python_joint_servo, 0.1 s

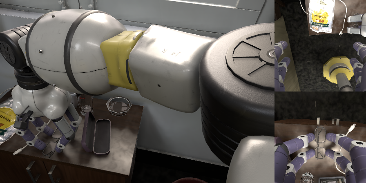R joints 115 14 -109 79 -74 77 155, 816 -62 24, 0 0 -100, 7 100 0, 33, tips 29 -29 234, 29 30 235, -29 29 235, -29 -30 234. L joints 125 29 -94 86 -70 99 -44, 769 193 278, 0 0 -100, -21 -98 0, 202, tips 29 117 235, 29 -117 235, -29 -117 235, -29 117 235. Torso joints 185. Camera 409 -320 575, 78 -1 -62, 4 -100 7
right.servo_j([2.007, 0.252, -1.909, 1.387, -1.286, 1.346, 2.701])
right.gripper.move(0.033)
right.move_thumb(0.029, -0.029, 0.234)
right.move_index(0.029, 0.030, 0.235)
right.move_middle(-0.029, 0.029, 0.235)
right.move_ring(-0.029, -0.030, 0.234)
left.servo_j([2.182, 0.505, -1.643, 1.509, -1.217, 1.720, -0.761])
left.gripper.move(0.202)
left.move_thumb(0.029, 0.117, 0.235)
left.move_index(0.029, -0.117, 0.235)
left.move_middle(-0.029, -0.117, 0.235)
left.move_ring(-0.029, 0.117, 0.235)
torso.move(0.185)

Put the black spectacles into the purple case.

right.servo_j([2.031, 0.271, -1.887, 1.389, -1.265, 1.371, 2.682])
right.gripper.move(0.018)
right.move_thumb(0.030, -0.025, 0.233)
right.move_index(0.029, 0.025, 0.233)
right.move_middle(-0.029, 0.024, 0.233)
right.move_ring(-0.029, -0.025, 0.233)
